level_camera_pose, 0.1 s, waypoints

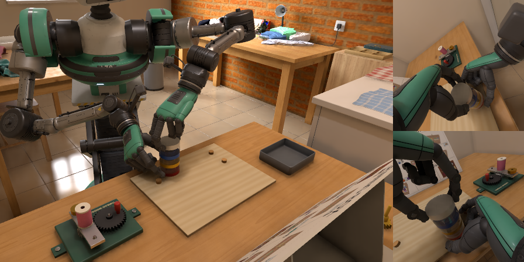R -70 449 649, 78 61 -10, -13 -1 -99, 47, tips 15 5 124, 15 89 125, 6 44 74, -10 40 66, -22 39 60. L -56 376 650, 0 100 1, 65 -1 76, 46, tips 15 -16 124, 24 -77 125, 5 -77 125, -10 -43 56, -22 -42 51. Base. Camera 478, 2 47 88, 100 -4 0
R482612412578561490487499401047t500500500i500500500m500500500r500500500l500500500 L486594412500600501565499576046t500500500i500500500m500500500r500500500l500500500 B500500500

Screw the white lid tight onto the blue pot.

R482612412579561490487500401047i500501500m500501500l501500500 L486596412500600501598500518032t501464489i498519495m501518495
